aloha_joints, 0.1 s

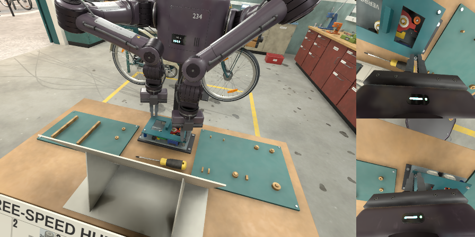R joints 92 29 -110 127 -73 -10 166, 309 -83 73, -1 0 -100, -33 94 0, 8. L joints 114 15 -136 110 -46 10 -162, 417 85 72, 0 0 -100, -33 95 0, 8. Torso joints 806. Base. Camera 908 144 548, -78 -15 -61, -25 97 8
[1.998, 0.262, -2.370, 1.921, -0.810, 0.178, -2.822, 0.07, 1.605, 0.508, -1.921, 2.212, -1.281, -0.171, 2.904, 0.07, 0.806, 0.000, 0.000, 0.000]

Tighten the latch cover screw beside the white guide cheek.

[1.995, 0.261, -2.368, 1.920, -0.810, 0.177, -2.813, 0.21, 1.605, 0.509, -1.923, 2.211, -1.280, -0.171, 2.896, 0.13, 0.806, 0.000, 0.000, 0.000]
